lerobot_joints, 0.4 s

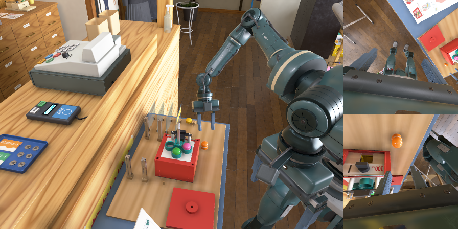R joints 40 113 -90 112 -41 42 -112, 206 -446 138, 15 49 -86, -96 29 0, 46. L joints 112 30 -82 99 -68 105 -106, 406 94 448, 0 0 -100, 0 -100 0, 110. Torso joints 491. Base. Camera 717 275 876, -34 -72 -61, -91 42 1
{"right_j1.pos": 40.4, "right_j2.pos": 113.2, "right_j3.pos": -90.4, "right_j4.pos": 112.0, "right_j5.pos": -40.5, "right_j6.pos": 42.2, "right_j7.pos": -112.3, "right_grip.pos": 42, "left_j1.pos": 111.8, "left_j2.pos": 29.8, "left_j3.pos": -82.0, "left_j4.pos": 99.3, "left_j5.pos": -67.6, "left_j6.pos": 104.8, "left_j7.pos": -106.0, "left_grip.pos": 100, "t1.pos": 491.0, "forward.pos": 0.0, "left.pos": 0.0, "turn_left.pos": 0.0}

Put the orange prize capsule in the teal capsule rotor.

{"right_j1.pos": 40.1, "right_j2.pos": 103.6, "right_j3.pos": -97.5, "right_j4.pos": 105.1, "right_j5.pos": -37.9, "right_j6.pos": 35.3, "right_j7.pos": -118.0, "right_grip.pos": 42, "left_j1.pos": 111.8, "left_j2.pos": 29.8, "left_j3.pos": -82.0, "left_j4.pos": 99.4, "left_j5.pos": -67.6, "left_j6.pos": 104.8, "left_j7.pos": -106.0, "left_grip.pos": 100, "t1.pos": 491.1, "forward.pos": 0.0, "left.pos": -0.1, "turn_left.pos": 0.0}
